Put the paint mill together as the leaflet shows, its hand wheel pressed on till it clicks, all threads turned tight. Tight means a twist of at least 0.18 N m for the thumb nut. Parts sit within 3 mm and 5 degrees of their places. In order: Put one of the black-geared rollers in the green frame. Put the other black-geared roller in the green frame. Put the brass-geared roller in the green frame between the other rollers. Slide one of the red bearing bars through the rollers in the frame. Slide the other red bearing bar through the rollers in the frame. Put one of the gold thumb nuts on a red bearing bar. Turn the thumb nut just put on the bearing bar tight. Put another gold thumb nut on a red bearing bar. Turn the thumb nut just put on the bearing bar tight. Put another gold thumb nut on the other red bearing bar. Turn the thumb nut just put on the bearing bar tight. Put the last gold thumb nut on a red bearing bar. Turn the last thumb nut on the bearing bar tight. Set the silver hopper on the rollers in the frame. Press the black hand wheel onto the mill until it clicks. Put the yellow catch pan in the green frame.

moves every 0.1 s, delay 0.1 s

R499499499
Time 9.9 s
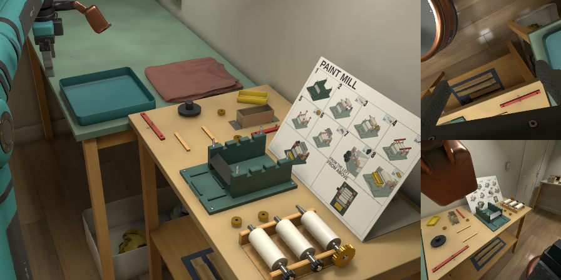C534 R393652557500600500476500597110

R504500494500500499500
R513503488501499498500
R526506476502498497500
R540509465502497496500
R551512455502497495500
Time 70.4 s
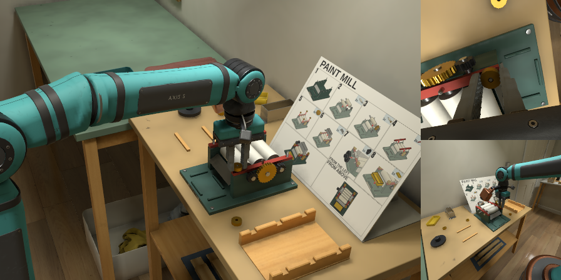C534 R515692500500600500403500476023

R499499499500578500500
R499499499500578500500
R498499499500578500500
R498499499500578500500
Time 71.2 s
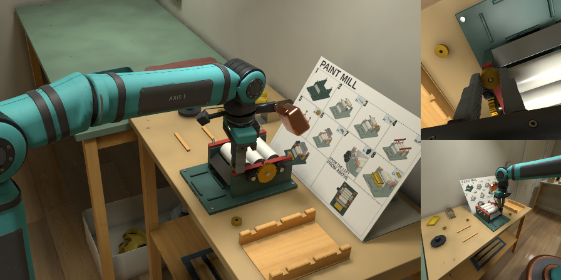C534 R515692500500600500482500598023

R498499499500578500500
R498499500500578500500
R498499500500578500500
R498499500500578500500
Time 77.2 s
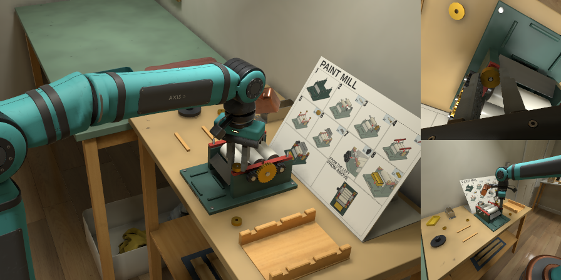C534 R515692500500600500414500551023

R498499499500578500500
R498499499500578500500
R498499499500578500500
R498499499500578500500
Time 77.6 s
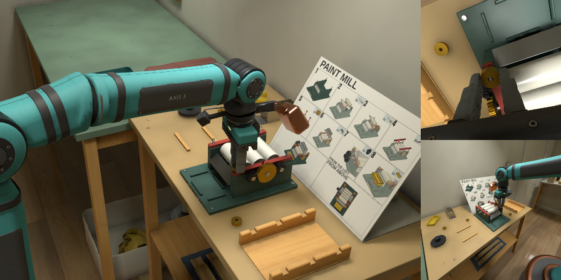C534 R515692500500600500478500597023

R498499499500578500500
R498499499500578500500
R498500500500578500500
R498500500500578500500
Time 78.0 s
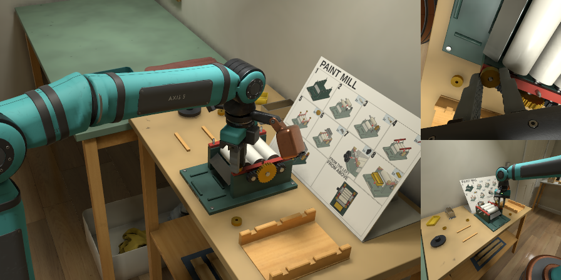C534 R515692500500600500556500583023

R498500500500578500500
R498500500500578500500
R498500500500578500500
R498500501500570500500
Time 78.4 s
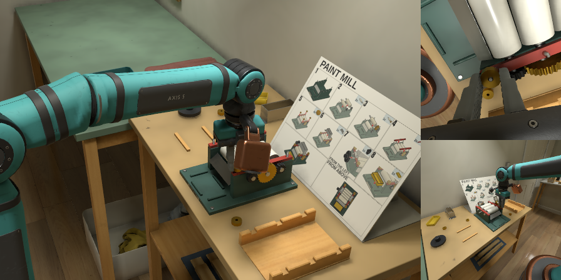C534 R515692500501600500599500517023

R499500501500549500500
hold
R499499501501511500500
hold
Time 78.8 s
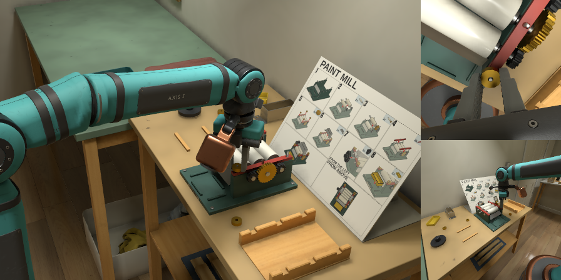C534 R515692500500600499594499465023

hold
hold
R499499501501500500512
hold
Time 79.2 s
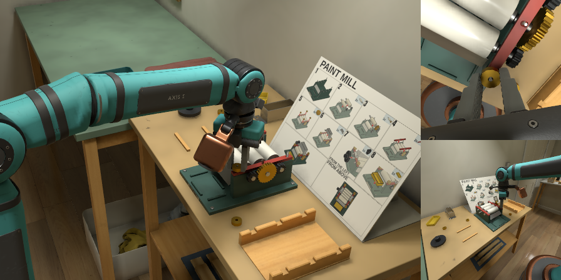C534 R515692500500600499593499464023

hold
R499499499
R499499498500491500505
R499499499500470500500
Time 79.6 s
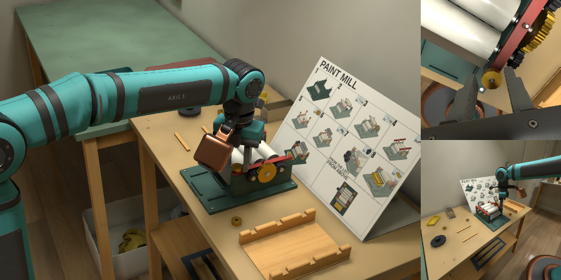C534 R514692500500600500593500464040

R499499499500449500505
R499499499500433500500
R499499499500426500505
R499498499500423500500
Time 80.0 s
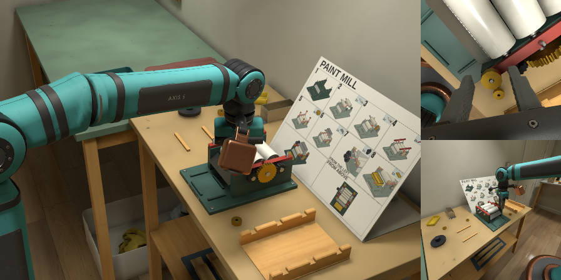C534 R514693500500600500598500522050

R499498499500422500500
R499498499500422500500
R499499499500422500500
R499499499501422500500
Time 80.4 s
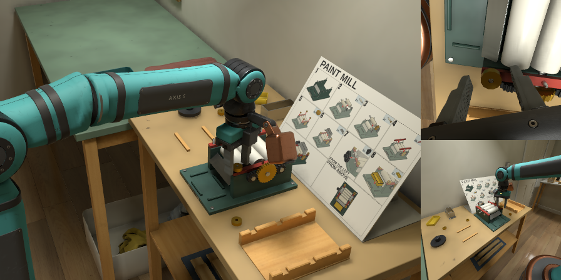C534 R514692500499600499551501586050

R500499499501422500503
R500499499501422500500
R500499499501422499500
R499499499501422500500
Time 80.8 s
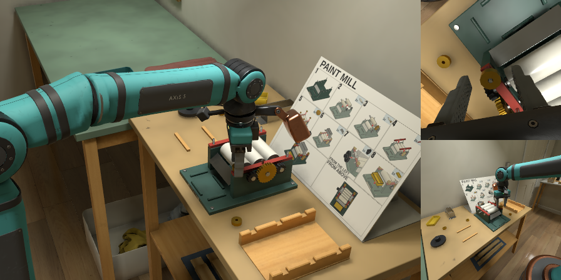C534 R515692500499600500483500598053

R499498499501422500500
R499498499500422500500
R499498499500422500500
R499499499500422500500
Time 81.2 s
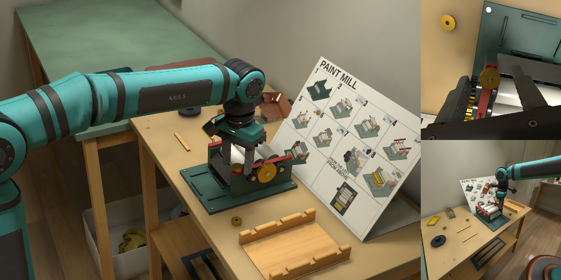C534 R515692500500600499411500546053

R499499499501424500500
R499499499501428500460
R500499499501445500460
R500499499500465500460
